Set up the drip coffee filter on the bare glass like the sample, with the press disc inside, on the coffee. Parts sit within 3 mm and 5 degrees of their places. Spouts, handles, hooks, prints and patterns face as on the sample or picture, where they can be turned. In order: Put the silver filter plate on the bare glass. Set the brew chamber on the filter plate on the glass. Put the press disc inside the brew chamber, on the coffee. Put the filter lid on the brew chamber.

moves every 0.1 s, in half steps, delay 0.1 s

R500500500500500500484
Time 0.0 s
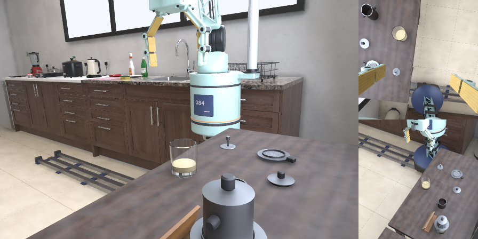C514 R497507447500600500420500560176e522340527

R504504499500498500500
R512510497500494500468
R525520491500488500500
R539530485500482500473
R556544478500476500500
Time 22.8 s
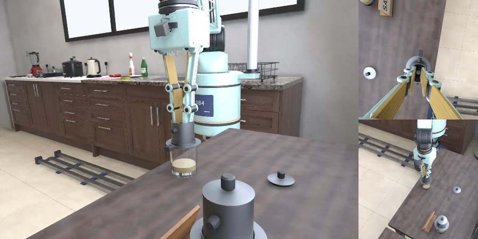C514 R501537403500600500421500561016e520373488

R500478500
R506462498
R515454494
R532458489
R548472485500500500516
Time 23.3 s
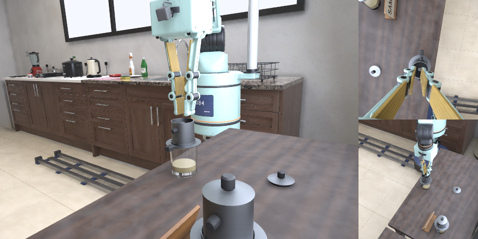C514 R504527402500600500421500561016e523368492

R563494479
R574510474500500500520
R581526472
R584538473
R582548474
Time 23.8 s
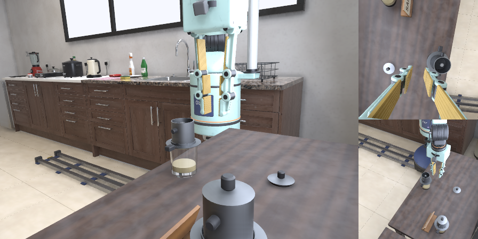C514 R525531395499600500421499561036e535373486

R581556472499500498500
R581560470
R579560472
R576560475
R570558477
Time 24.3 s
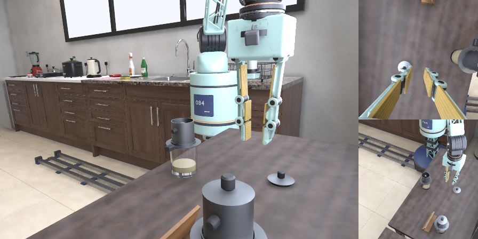C514 R549548387499600501421499561036e547385476

R555552481
R539542485
R519530495
R508516498
R502506499
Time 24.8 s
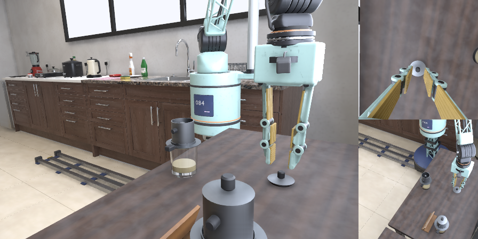C514 R556557384499600501421499561036e553393471

hold
hold
hold
R500508500
R500518500
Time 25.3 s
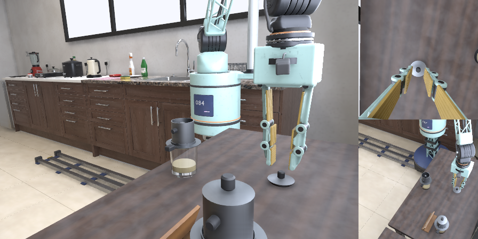C514 R556558384500600500421500561036e553393471

R500526500
R500528500500500500474
R500518500
R500508500
hold
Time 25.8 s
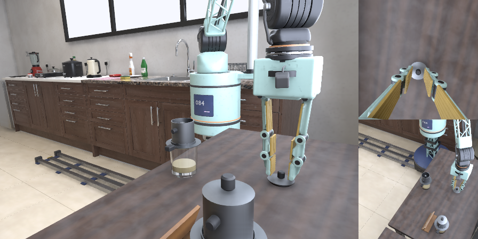C514 R556563384500600500421500561025e553397469

hold
hold
R498494501
R496486501500500500495
R489472505500500500504
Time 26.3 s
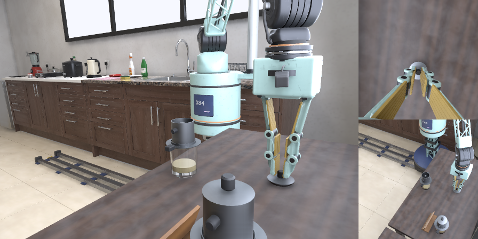C514 R556561384500600500421500561015e553396469

R477460508
R462444512
R448436516
R435430522
R430428523
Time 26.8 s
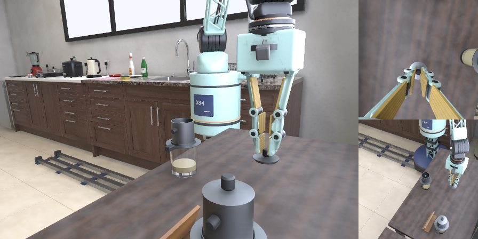C514 R542545389500600499421501561015e545384477

R428428524
R428428524
R428432524
R426438524
R426450524
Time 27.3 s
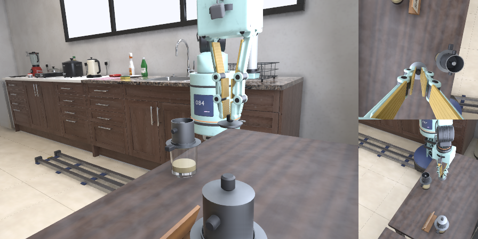C514 R522526395501600499421501561015e534370488

R426464524
R428480524
R433492522
R443508518
R454518514
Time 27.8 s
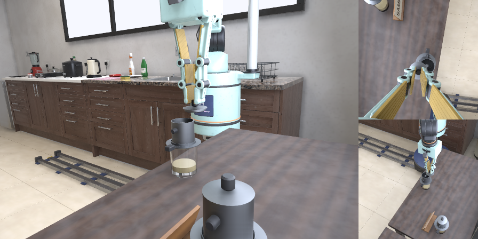C514 R505523401501600500421501561015e523367493

R468524511
R481518507
hold
R498502501
hold
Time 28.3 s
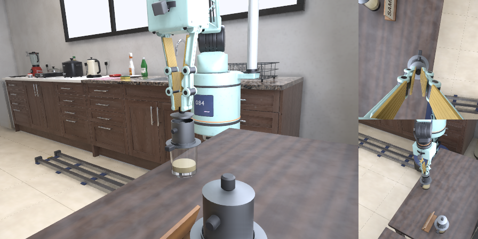C514 R500526403500600500421500561015e521368493

hold
R502504499
R500506500
R500510500
R500512500
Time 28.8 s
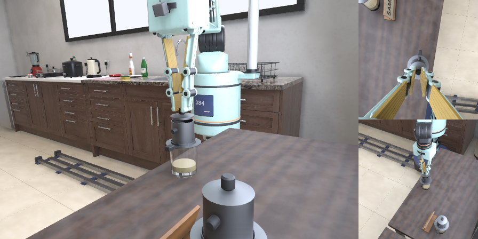C514 R500528403500600500421500561015e521369492

R500514500
R500512500
R500508500
hold
hold
R500502500500500500515
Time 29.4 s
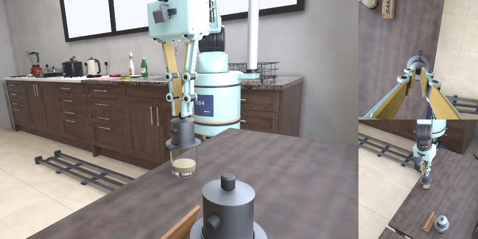C514 R501530403500600500421500561015e520370491

hold
hold
hold
hold
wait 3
R500492500
